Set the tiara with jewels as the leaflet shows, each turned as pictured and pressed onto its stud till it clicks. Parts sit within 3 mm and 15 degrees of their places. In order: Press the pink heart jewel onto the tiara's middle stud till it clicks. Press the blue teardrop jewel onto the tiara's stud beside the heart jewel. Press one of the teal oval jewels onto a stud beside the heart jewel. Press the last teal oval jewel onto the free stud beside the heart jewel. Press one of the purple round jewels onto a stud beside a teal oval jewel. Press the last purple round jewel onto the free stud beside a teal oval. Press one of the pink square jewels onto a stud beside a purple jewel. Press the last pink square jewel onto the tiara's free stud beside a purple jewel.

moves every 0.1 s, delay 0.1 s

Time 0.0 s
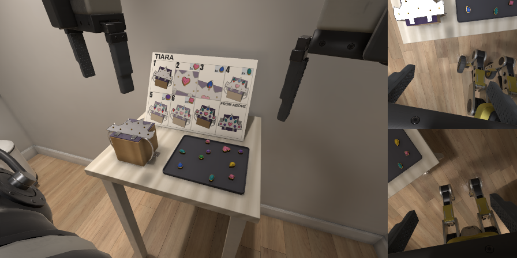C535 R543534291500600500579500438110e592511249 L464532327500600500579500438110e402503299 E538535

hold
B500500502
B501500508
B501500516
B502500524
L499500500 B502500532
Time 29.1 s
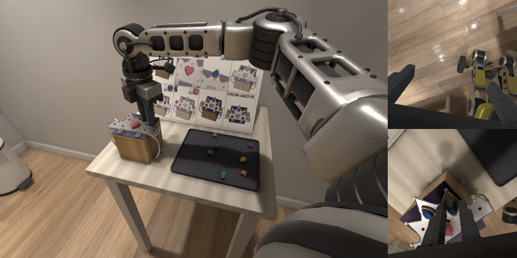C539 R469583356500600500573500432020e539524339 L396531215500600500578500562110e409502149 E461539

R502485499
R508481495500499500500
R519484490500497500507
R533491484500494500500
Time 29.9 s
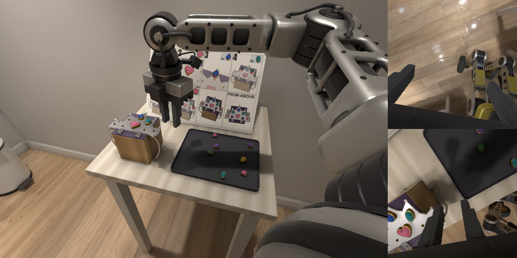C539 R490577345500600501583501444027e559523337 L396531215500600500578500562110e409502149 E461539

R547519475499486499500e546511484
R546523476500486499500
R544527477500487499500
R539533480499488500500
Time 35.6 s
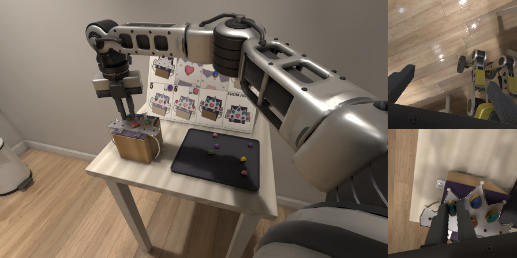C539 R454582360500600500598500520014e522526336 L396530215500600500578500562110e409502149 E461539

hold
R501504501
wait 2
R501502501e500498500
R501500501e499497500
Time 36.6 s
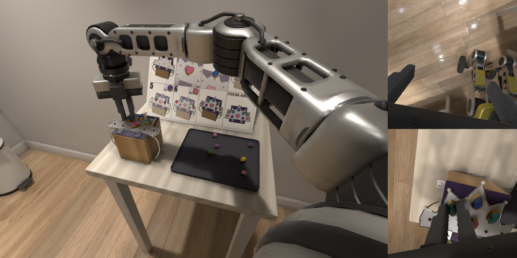C539 R454582360500600500598500520014e521525336 L396530215500600500578500562110e409502149 E461539

R501500501500500500514
R501501501500500500506
R500501500
hold
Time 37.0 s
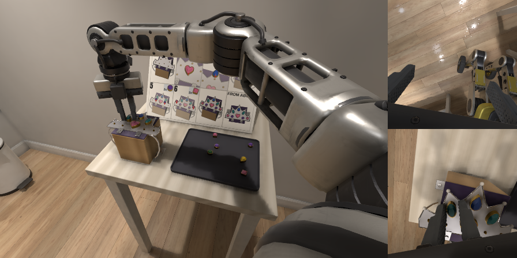C539 R454582360500600500598500520020e522525336 L396530215500600500578500562110e409502149 E461539

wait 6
R500500499
hold
hold
hold
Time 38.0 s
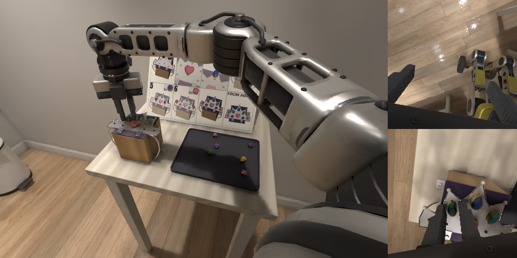C539 R454582360500600500598500520020e522525336 L396530215500600500578500562110e409502149 E461539

R500491500
R502483500
R511480499
R525483499500501500509
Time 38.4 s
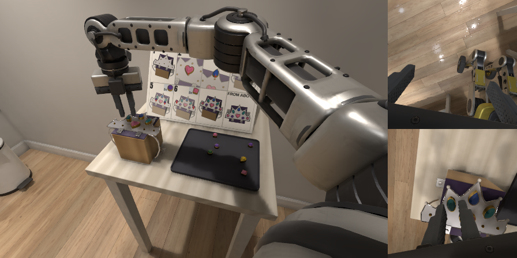C539 R454578360500600500598500520020e522524336 L396530215500600500578500562110e409502149 E461539

R543489498
R556495497
R561501496
R562506496500501500500
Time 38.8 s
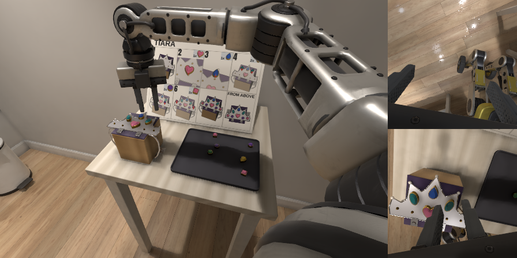C539 R474574359500600500598500519029e540521338 L396530215500600500578500562110e409502149 E461539

R561512496
R560517497
R558523497499501499500
R555529497
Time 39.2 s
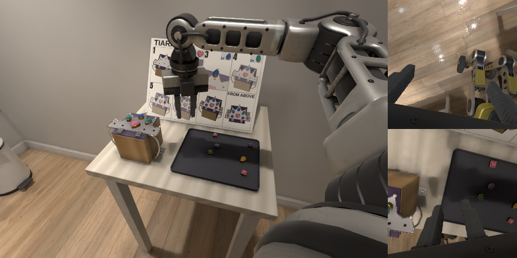C539 R500579357499600501598500518029e566525335 L396530215500600500578500562110e409502149 E461539

R548538497e542514481
R540543497e532512483
R527537498
R515527499500501500500
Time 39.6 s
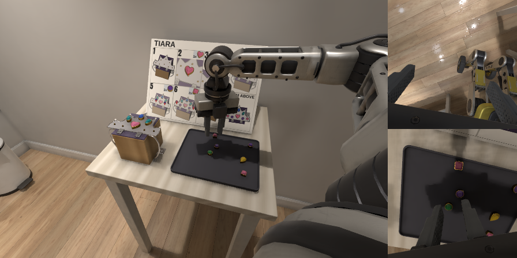C539 R519596356500600500599500517029e584532328 L396531215500600500578500562110e409502149 E461539

R506514500
R502505500
hold
hold
R499506501
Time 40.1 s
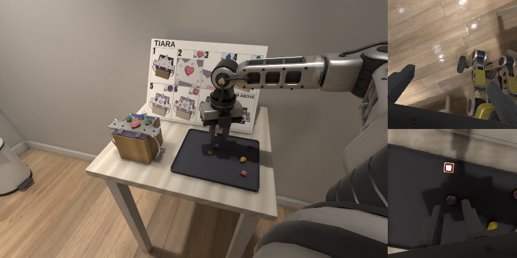C539 R521601355500600500599500516029e586534326 L396531215500600500578500562110e409502149 E461539

R498513502
R499515501
R500513500
R500509500
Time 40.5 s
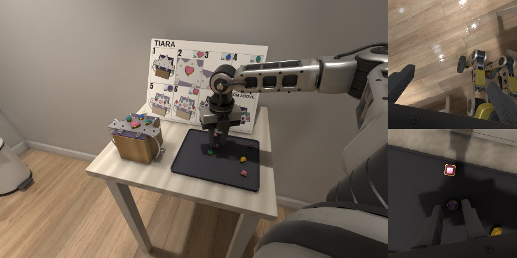C539 R521606356500600500599500516029e585535327 L396531215500600500578500562110e409502149 E461539

R500505500
hold
hold
R500500500500500500479
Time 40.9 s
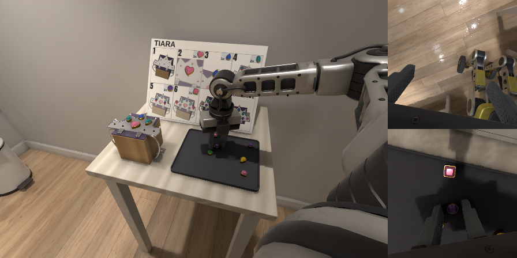C539 R521608356500600500599500516029e585535327 L396531215500600500578500562110e409502149 E461539

hold
hold
hold
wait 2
R499489500
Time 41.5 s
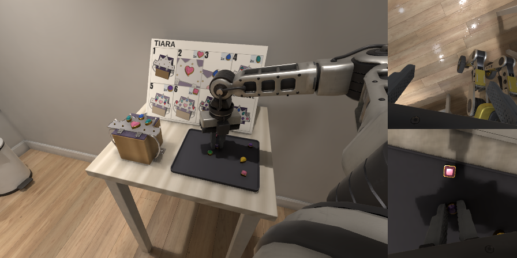C539 R521608356500600500599500516016e585535327 L396531215500600500578500562110e409502149 E461539

R496476500
R486464498500499500500
R475458496500498500500
R466459494500498500500e476484513
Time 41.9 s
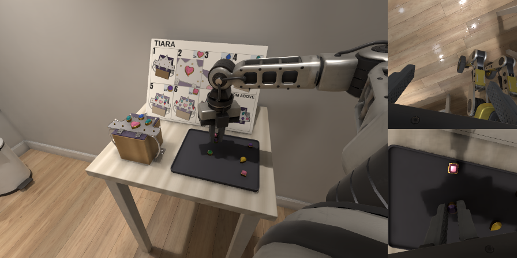C539 R518599356500600500599500517016e584534327 L396531215500600500578500562110e409502149 E461539

R460463493500498500500
R456468493500497499500
R453473493500497500500
R450478493500497500500
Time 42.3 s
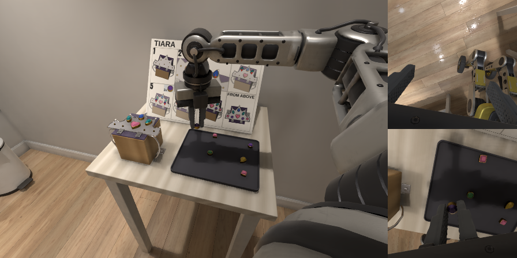C539 R502583353500600500598500520016e571527334 L396531215500600500578500562110e409502149 E461539

R448482492
R447488492500498500500
R449494492500498501500e451492503
R461502494500498501500e463495500
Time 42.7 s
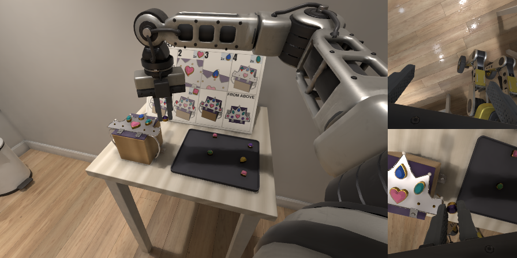C539 R480575350501600500597499524016e551522338 L396531215500600500578500562110e409502149 E461539

R475508496
R488507498
hold
hold
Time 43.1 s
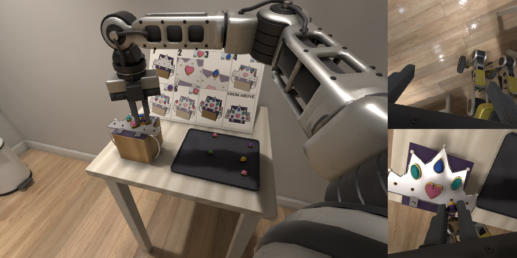C539 R467576348500600500597500525016e539521338 L396530215500600500578500562110e409502149 E461539

hold
R500506500
R500511500
R500511501
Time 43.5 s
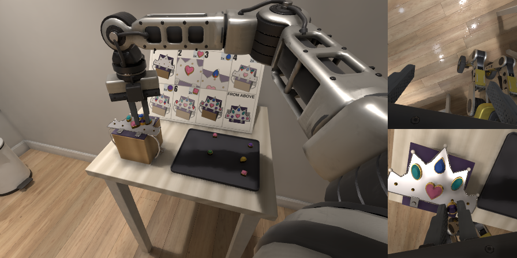C539 R467577348500600500597500525016e539522338 L396530215500600500578500562110e409502149 E461539

R500508501
R501507500
R501506500
R500505500
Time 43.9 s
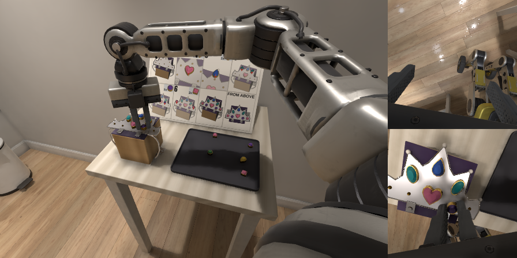C539 R467581348500600500597500525016e539524339 L396530215500600500578500562110e409502149 E461539

R500505500
hold
hold
hold
R500502500
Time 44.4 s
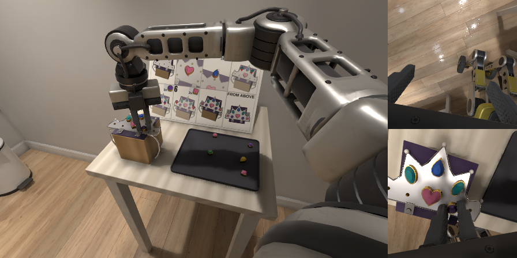C539 R467582348500600500597500525016e539524339 L396531215500600500578500562110e409502149 E461539

R500499500
hold
hold
hold
hold
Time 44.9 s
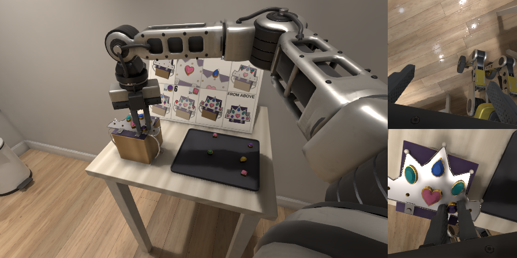C539 R467582348499600500597501525016e539524339 L396530215500600500578500562110e409502149 E461539

R500499500500500499515
R500500500500500499506
hold
hold
hold
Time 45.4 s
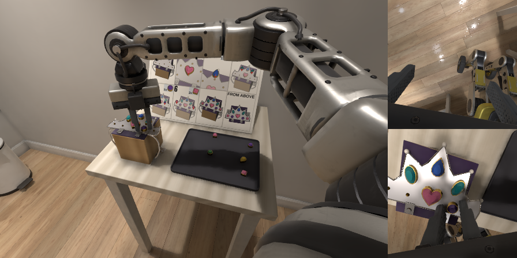C539 R467582348500600500597500525022e539524339 L396530215500600500578500562110e409502149 E461539

hold
hold
R500492500
R502484501
R512481501500503501500
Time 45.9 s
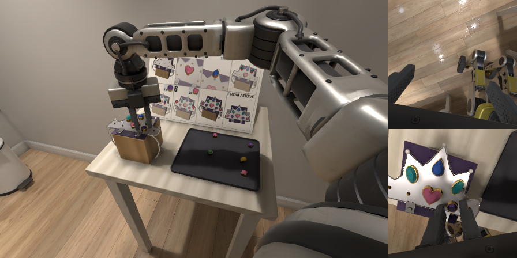C539 R467580348500600500597500525022e539524338 L396530215500600500578500562110e409502149 E461539

R524484502500508500503
R540491505500515500500
R553499506500520500500
R559505506500525500500
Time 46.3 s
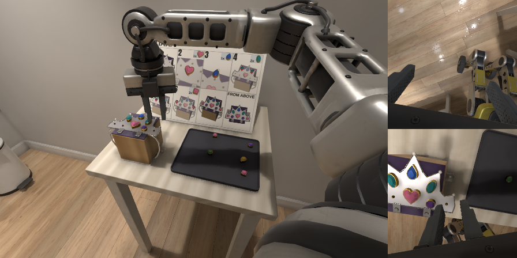C539 R480575349500600500600500509025e549522338 L396531215500600500578500562110e409502149 E461539

R559508506500527500500e556507487
R558511506500529499500
R558513506499530499500
R558516506499531500500
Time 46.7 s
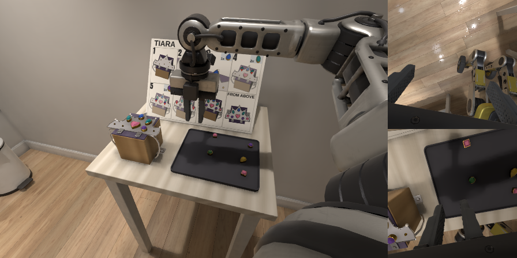C539 R506578352500600501595501469025e573525333 L396531215500600500578500562110e409502149 E461539

R557519506500531500500
R555521506500530499500
R554524506500528499500
R551529506500525500500
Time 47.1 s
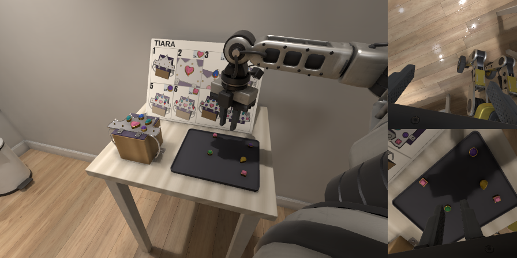C539 R530587354500600500571500430025e592533321 L396531215500600500578500562110e409502149 E461539

R547532505500522500500
R534529504500517499500
R520522502500510499500
R509512501500504500500
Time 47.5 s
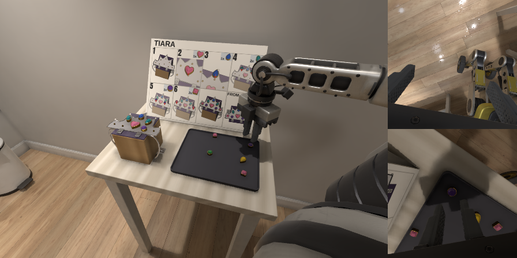C539 R547599356500600500548500412025e602537310 L396531215500600500578500562110e409502149 E461539

hold
R500500500500500500500
hold
hold
R499506502
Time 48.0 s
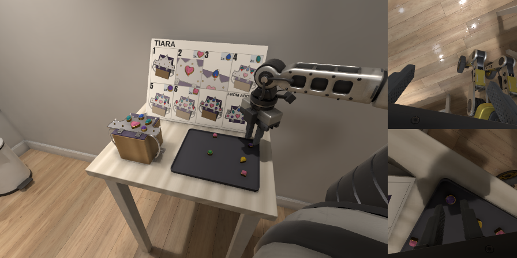C539 R549601356500600500546500411025e603538309 L396531215500600500578500562110e409502149 E461539

R499512502
R500514501
R500513500
R500509500
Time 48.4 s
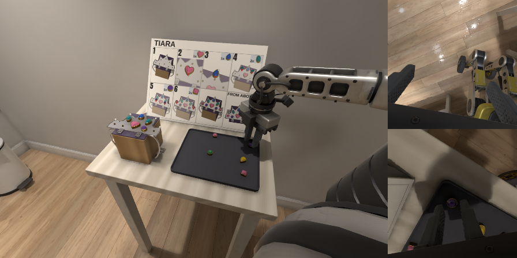C539 R549605357500600500546500411025e603537310 L396531215500600500578500562110e409502149 E461539

R500505501
hold
hold
R500500500500500500483
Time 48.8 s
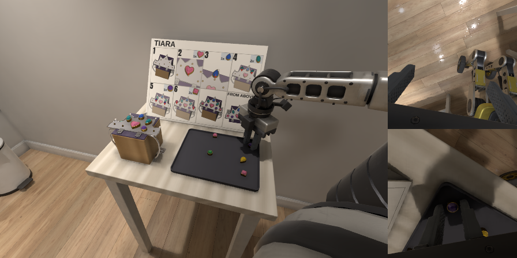C539 R549608357500600500546500411025e602537311 L396531215500600500578500562110e409502149 E461539

hold
hold
hold
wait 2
R498487499
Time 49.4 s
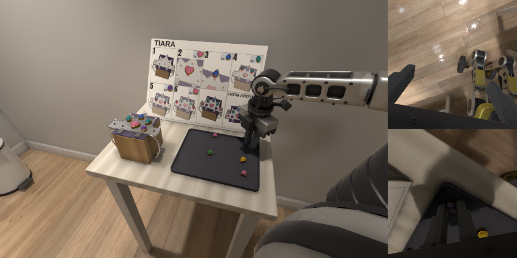C539 R549608357500600500546500411016e602537311 L396531215500600500578500562110e409502149 E461539

R492473499500499500500
R477463499500497500500
R460460498500494500500
R449463497500493500500
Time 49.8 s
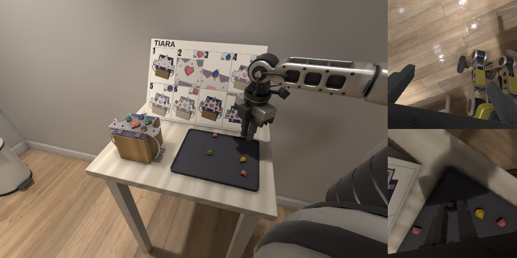C539 R542596356500600500549501413016e601537312 L396531215500600500578500562110e409502149 E461539

R444469497500492500500e464483533 Le500500500
R441475497500491500500
R439477497500491500500
R438482496499490500500
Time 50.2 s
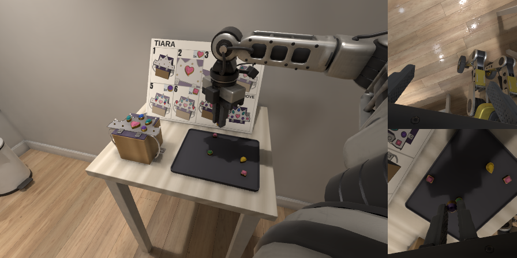C539 R517583355500600500559500420016e586530326 L396531215500600500578500562110e409502149 E461539

R437484496500490500500
R437487496500490501500
R436489496500490501500e444485512
R436492497500491501500
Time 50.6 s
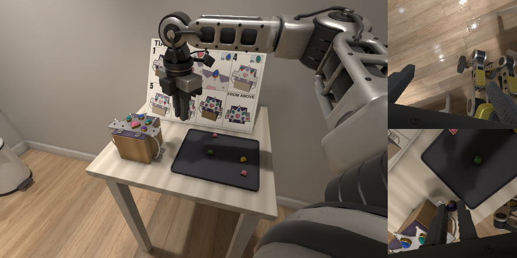C539 R490577354500600499571499429016e563524336 L396531215500600500578500562110e409502149 E461539

R436494497501492501500
R436498497501492500500
R438501497501492500500
R451504497500495501500
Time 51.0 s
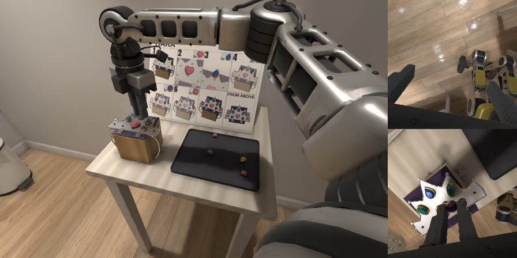C539 R462575352501600500579499439016e536520338 L396531215500600500578500562110e409502149 E461539

R468506498500497501500
R485505500
hold
R500500501
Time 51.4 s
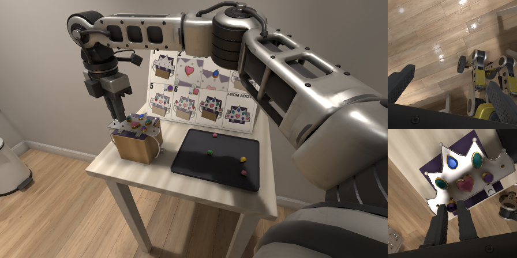C539 R450577352500600500581500442016e521522335 L396531215500600500578500562110e409502149 E461539

hold
R500501501
R500506500
R500510500
R501511501
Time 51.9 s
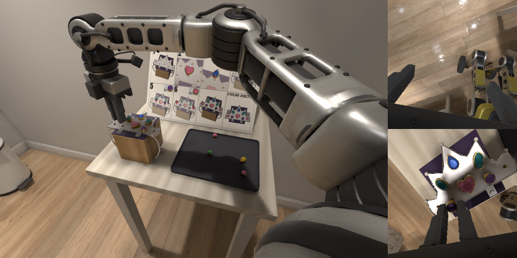C539 R450578352500600500581500442016e521522335 L396531215500600500578500562110e409502149 E461539

R501509501
R500507500
R500505500
R500505500
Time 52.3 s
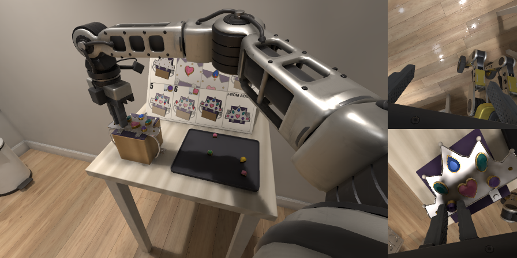C539 R451582352500600500581500442016e521524335 L396531215500600500578500562110e409502149 E461539

R500505500
R500504500
hold
hold
R500501501
R500499501
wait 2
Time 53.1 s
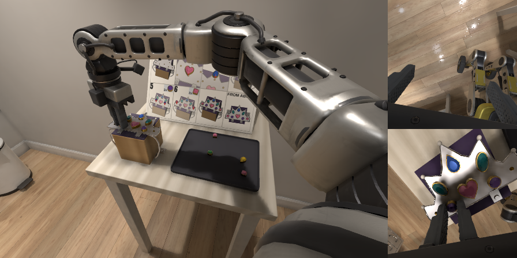C539 R451582352500600500581500442016e521525335 L396531215500600500578500562110e409502149 E461539

R500499501501500500514
R500500501501500500506
R500501500500500500500
hold
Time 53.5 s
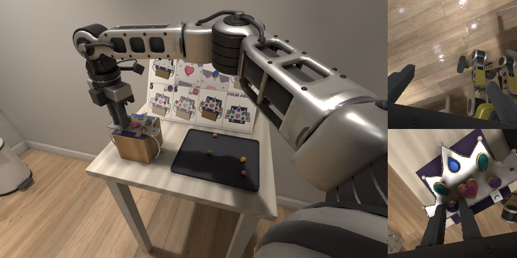C539 R451582352500600500581500442022e521525335 L396531215500600500578500562110e409502149 E461539

hold
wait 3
R500491500
R502482500
R513479502500498500500
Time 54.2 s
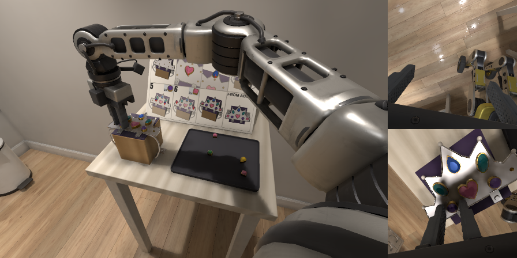C539 R451581352500600500581500442022e521524335 L396531215500600500578500562110e409502149 E461539

R527483506500496500500
R544489511500494500500
R557495514500492500500e555496507
R563501515500489500500
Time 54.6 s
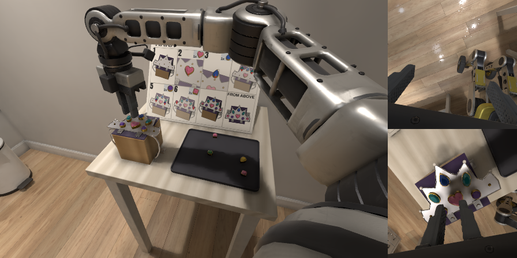C539 R462574354500600500584500446022e532521337 L396531215500600500578500562110e409502149 E461539

R563506515499488500500
R562512515499488499500
R561517514500488499500
R559523514500488500500
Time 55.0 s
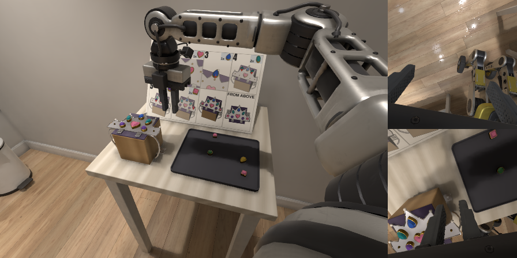C539 R488576361499600500592501461022e557523337 L396531215500600500578500562110e409502149 E461539

R556529513500488500500
R550538512500489499500
R542543510500490499500
R529538507500493500500
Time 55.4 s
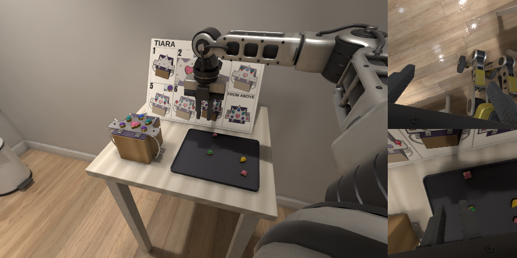C539 R512589366500600500598501478022e576530332 L396531215500600500578500562110e409502149 E461539

R516528504500496500500
R506515501e501501499
Re500498500
hold
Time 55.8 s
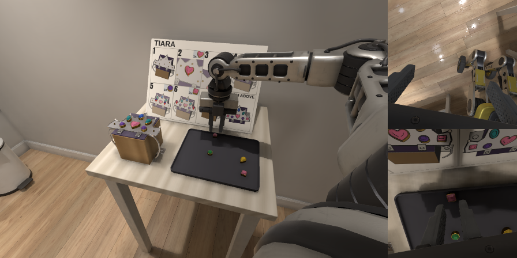C539 R521601368500600500599500485022e581534329 L396531215500600500578500562110e409502149 E461539

hold
R499507501500501500500
R499513502500502500500
R499515501
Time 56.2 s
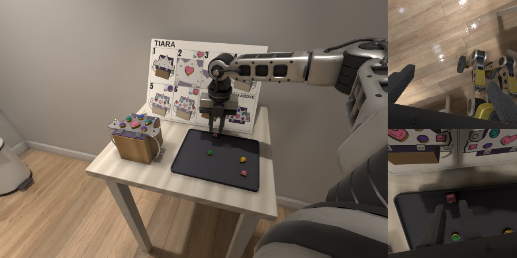C539 R521602368500600500599500485022e581534330 L396531215500600500578500562110e409502149 E461539

R499513500
R500509500
R500505500
R500502500
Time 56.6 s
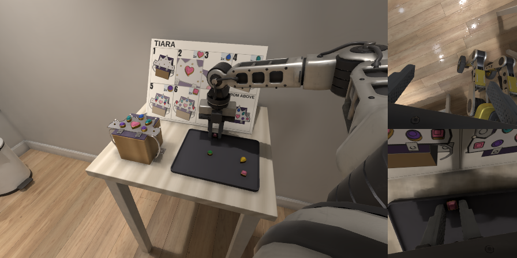C539 R521608368500600500599500483022e580535330 L396531215500600500578500562110e409502149 E461539

hold
R500500500500500500485
hold
hold
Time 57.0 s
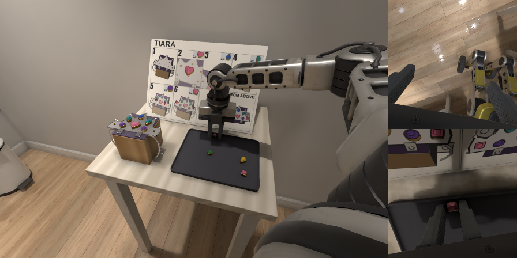C539 R521608368500600500599500483016e579535330 L396531215500600500578500562110e409502149 E461539

hold
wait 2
R499487500500502500500
R497474498500506500500
R488461494500519500500
